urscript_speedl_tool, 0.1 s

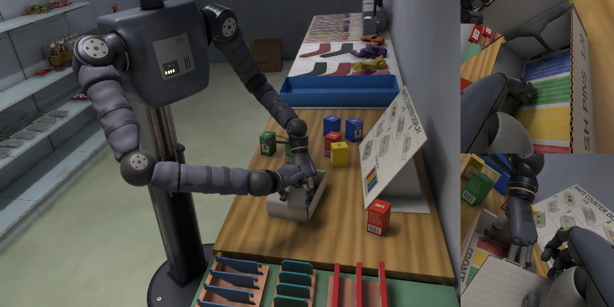R 113 715 997, 29 90 32, 60 -43 68, 27, tips 16 19 106, 16 78 108, 6 43 74, -10 40 66, -21 39 59. L 152 809 1107, 1 100 -4, -3 4 100, 96, tips 15 10 123, 21 -106 124, 3 -102 126, -12 -107 122, -21 -38 55. Base. Camera 825, -6 49 87, 99 12 0

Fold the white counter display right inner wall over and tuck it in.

speedl(in_tool([-0.048, -0.147, -0.081, 0.35, -0.01, -0.01]), a=5) # right
rq_move(181) # right
set_thumb([-0.002, -0.014, 0.006]) # right
set_index([0.000, 0.000, 0.000]) # right
set_middle([0.000, 0.000, 0.000]) # right
set_ring([0.000, 0.000, 0.000]) # right
set_little([0.000, 0.000, 0.000]) # right
speedl(in_tool([0.000, 0.000, 0.000, 0.00, 0.00, 0.00]), a=5) # left
rq_move(0) # left
set_thumb([0.000, -0.030, 0.015]) # left
set_index([0.000, 0.000, 0.000]) # left
set_middle([0.011, -0.039, -0.011]) # left
set_ring([0.000, 0.000, 0.000]) # left
set_little([0.000, 0.000, 0.000]) # left
set_base([0.000, 0.000, 0.00])
